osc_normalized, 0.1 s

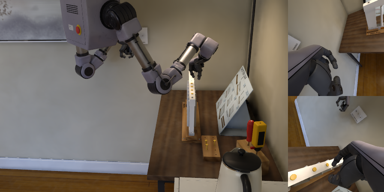R 489 -225 288, 19 6 -98, 8 99 8, 11, tips 15 28 125, 22 65 126, 5 43 74, -11 40 66, -27 38 59. L 370 285 306, -12 5 -99, -99 0 12, 9, tips 15 -29 108, 22 -63 109, 5 -43 74, -11 -40 66, -27 -37 60. Base. Camera -700 -1418 853, 53 76 -37, 81 -59 -3

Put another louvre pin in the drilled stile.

[-0.042, -0.144, -0.072, -0.014, 0.031, -0.004, 0.76, 0.000, 0.000, 0.000, 0.000, 0.000, 0.000, 0.000, 0.000, 0.000, 0.000, 0.000, 0.000, 0.000, 0.000, 0.000, 0.000, 0.000, 0.000, 0.000, 0.000, 0.000, 0.81, 0.000, 0.000, 0.000, 0.000, 0.000, 0.000, 0.000, 0.000, 0.000, 0.000, 0.000, 0.000, 0.000, 0.000, 0.000, 0.000, 0.000, 0.000]
